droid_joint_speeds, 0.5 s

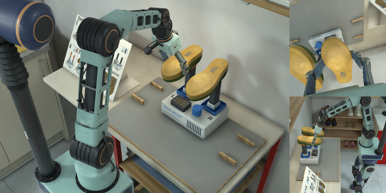R joints -17 12 -2 102 -8 46 22, 555 115 301, 36 -1 -93, 4 100 0, 96. Torso joints 452. Base. Camera -342 -641 1187, 51 54 -67, 71 -71 -3

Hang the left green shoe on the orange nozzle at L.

[-0.04, -0.09, -0.01, 0.21, -0.10, -0.24, 0.12, 0.18, 0.000, 0.000, 0.000, 0.000]
